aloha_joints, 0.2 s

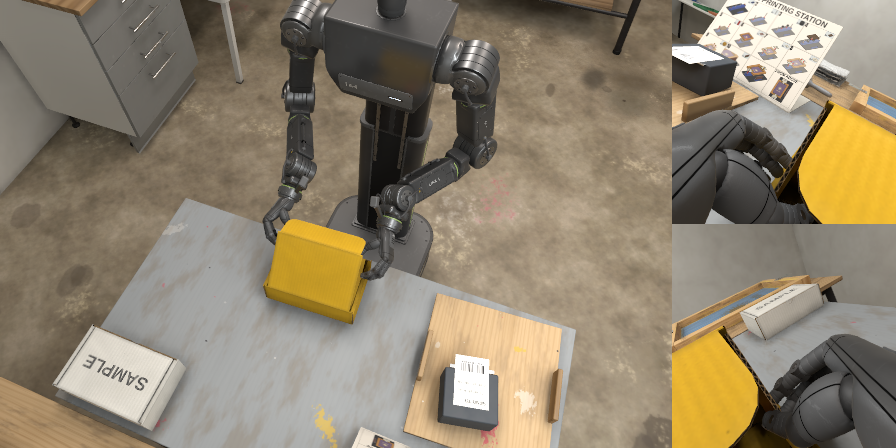R joints -12 12 -24 117 -32 -42 114, 482 -102 968, 67 58 -47, 66 -75 0, 3, tips 13 31 104, 18 47 106, 3 44 105, -11 40 101, -23 41 92. L joints -14 13 -24 119 -35 -44 117, 470 111 971, 69 -55 -47, -62 -78 0, 32, tips 12 -17 105, 17 -61 106, 4 -62 105, -10 -61 103, -23 -63 91. Torso joints 856. Base. Camera 1016 301 2109, -48 -22 -85, -40 91 -1
[-0.247, 0.225, -0.415, 2.078, -0.618, -0.761, 2.038, 0.40, 0.012, -0.017, 0.105, 0.017, -0.061, 0.106, 0.004, -0.062, 0.105, -0.010, -0.061, 0.103, -0.023, -0.063, 0.091, -0.205, 0.218, -0.415, 2.033, -0.565, -0.726, 1.985, 0.03, 0.013, 0.031, 0.104, 0.018, 0.047, 0.106, 0.003, 0.044, 0.105, -0.011, 0.040, 0.101, -0.023, 0.041, 0.092, 0.856, 0.000, 0.000, 0.000]

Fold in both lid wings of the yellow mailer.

[-0.340, 0.268, -0.386, 2.164, -0.616, -0.748, 2.045, 0.38, 0.012, -0.016, 0.105, 0.017, -0.059, 0.106, 0.004, -0.062, 0.105, -0.010, -0.061, 0.102, -0.023, -0.063, 0.091, -0.202, 0.223, -0.417, 2.031, -0.556, -0.724, 1.983, 0.00, 0.013, 0.042, 0.101, 0.017, 0.038, 0.102, 0.003, 0.039, 0.102, -0.011, 0.040, 0.101, -0.023, 0.042, 0.092, 0.856, 0.000, 0.000, 0.000]
